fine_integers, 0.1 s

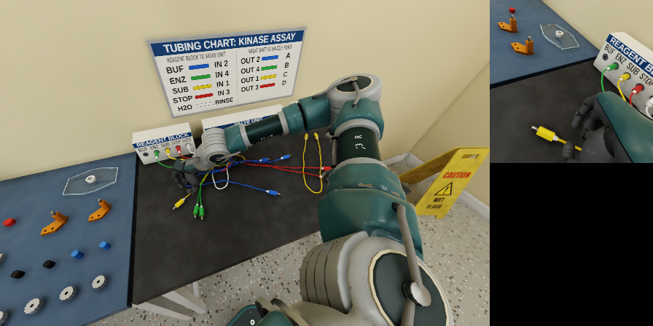R 498 -132 35, -13 29 -95, 97 25 -6, 9, tips 17 30 106, 18 65 107, 6 43 74, -10 40 66, -22 39 60. Base. Head -41 46. Camera 114 -57 524, 53 -45 -72, -65 -76 0
49833,-13165,3534,-17589,-22385,-2142,945,1724,2973,10631,1789,6508,10719,628,4328,7409,-966,4036,6602,-2171,3886,5959,0,0,0,-7073,8043

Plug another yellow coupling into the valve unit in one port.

49043,-10766,1888,-17593,-22374,-2151,953,1697,2941,10696,1806,6499,10660,627,4314,7398,-967,4039,6616,-2155,3886,5962,-9,6,1,-7071,8042
